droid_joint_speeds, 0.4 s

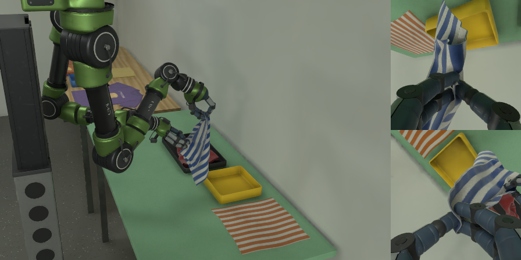R joints -34 3 129 -42 -83 -121, 520 -29 387, 46 16 -88, -79 54 -31, 0, tips 0 -5 142, 12 6 145, -12 6 145. L joints -31 -24 114 -60 -50 -44, 477 76 223, 74 -41 -53, 50 86 4, 0, tips 0 5 146, 12 -5 148, -12 -6 147. Torso joints 840. Base. Camera -65 -1379 1014, 34 84 -43, 93 -36 3

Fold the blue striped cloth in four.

[0.12, -0.16, 0.07, 0.23, 0.27, -0.25, 1.00, 0.000, 0.000, 0.000, 0.000, 0.000, 0.000, 0.000, 0.000, 0.000, 0.51, 0.01, 0.27, 1.13, 0.31, -1.73, 1.00, 0.000, 0.000, 0.000, 0.000, 0.000, 0.000, 0.000, 0.000, 0.000, 0.000, 0.000, 0.000, 0.000]
